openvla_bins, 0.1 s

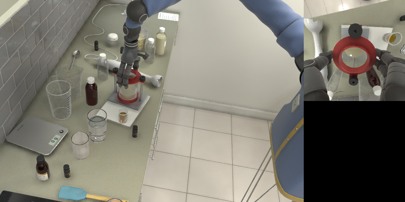R -108 -117 1581, -9 74 67, -39 59 -70, 109, tips 0 -69 176, 15 62 178, -15 63 178. Base. Camera 2022, 8 -75 -66

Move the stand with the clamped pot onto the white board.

128 128 128 128 128 128 190 128 126 128 128 129 128 128 129 128 128 128 128
